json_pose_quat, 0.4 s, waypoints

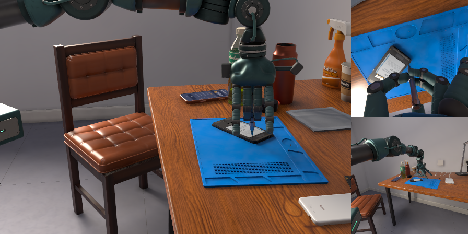R 672 479 64, 7 -2 -100, 46 -88 5, 0, tips 0 -10 127, 35 104 128, 12 6 130, -12 6 130, -35 89 140. Camera 1051 -299 404, -57 73 -37, 79 61 -1
{"arm": {"position": [0.672, 0.479, 0.064], "rotation": [0.020, 0.970, 0.239, 0.033], "gripper": 0.000, "thumb": [0.000, -0.010, 0.127], "index": [0.035, 0.104, 0.128], "middle": [0.012, 0.006, 0.130], "ring": [-0.012, 0.006, 0.130], "little": [-0.035, 0.089, 0.140]}}

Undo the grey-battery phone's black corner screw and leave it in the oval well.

{"arm": {"position": [0.672, 0.480, 0.062], "rotation": [0.034, 0.820, 0.571, 0.034], "thumb": [0.000, -0.007, 0.126], "middle": [0.012, 0.003, 0.128], "ring": [-0.012, 0.003, 0.128], "little": [-0.035, 0.091, 0.138]}}
